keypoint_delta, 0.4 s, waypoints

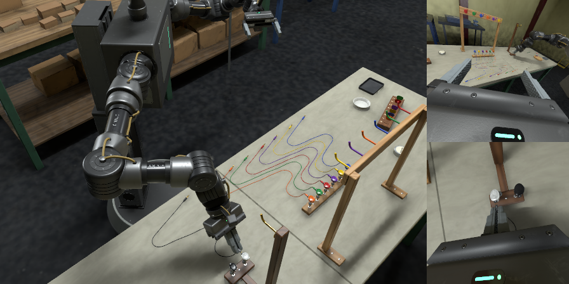R 59 992 547, 37 84 -41, -75 0 -66, 4. L 191 765 1333, 16 13 -98, -99 -2 -16, 110. Camera 1052, -1 71 70, 100 1 0

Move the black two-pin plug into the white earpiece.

R503500497496499496503499502 L500500500
